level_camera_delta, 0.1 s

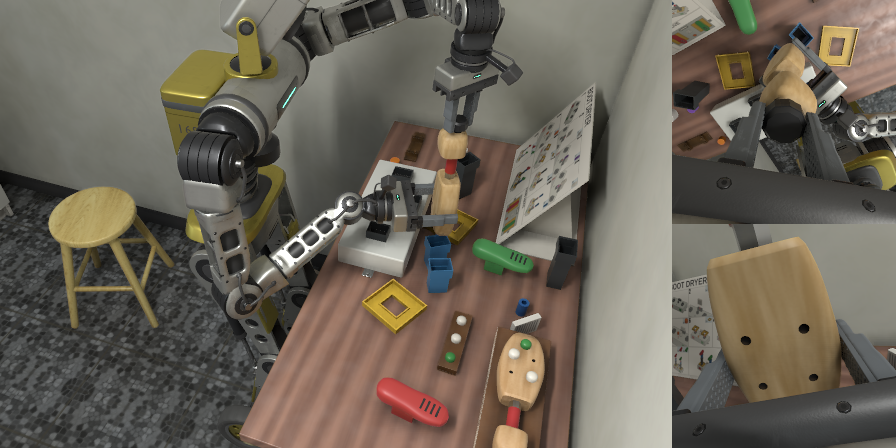R 230 833 907, 100 0 6, 6 0 -100, 83. L 225 625 907, -1 100 -1, -85 -1 -53, 34. Base. Camera 1037, 0 70 71, 100 1 0

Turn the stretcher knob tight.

R500498500500500500490 L499500500501501500492 B500500500
